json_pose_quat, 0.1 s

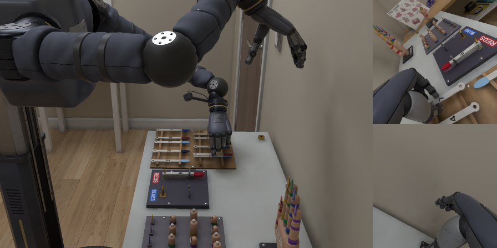R 608 -50 425, 0 0 -100, 100 0 0, 96, tips 15 -12 123, 21 106 124, 4 106 125, -13 107 122, -28 104 102. L 477 133 46, 1 -9 -100, -6 99 -9, 1, tips 15 -35 124, 16 -59 126, 7 -43 72, -10 -40 64, -22 -39 58. Camera 449 -951 699, -5 89 -45, 100 6 0
{"right": {"position": [0.608, -0.050, 0.425], "rotation": [0.000, -0.707, -0.707, 0.000], "gripper": 0.096, "thumb": [0.015, -0.012, 0.123], "index": [0.021, 0.106, 0.124], "middle": [0.004, 0.106, 0.125], "ring": [-0.013, 0.107, 0.122], "little": [-0.028, 0.104, 0.102]}, "left": {"position": [0.477, 0.133, 0.046], "rotation": [0.004, -0.028, 0.999, -0.043], "gripper": 0.001, "thumb": [0.015, -0.035, 0.124], "index": [0.016, -0.059, 0.126], "middle": [0.007, -0.043, 0.072], "ring": [-0.010, -0.040, 0.064], "little": [-0.022, -0.039, 0.058]}}

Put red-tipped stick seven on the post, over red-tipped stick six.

{"right": {"rotation": [0.000, -0.708, -0.707, 0.000]}, "left": {"position": [0.455, 0.111, 0.066], "rotation": [0.007, -0.027, 0.999, -0.044], "gripper": 0.000, "thumb": [0.015, -0.037, 0.124], "index": [0.016, -0.058, 0.125], "little": [-0.021, -0.039, 0.058]}}
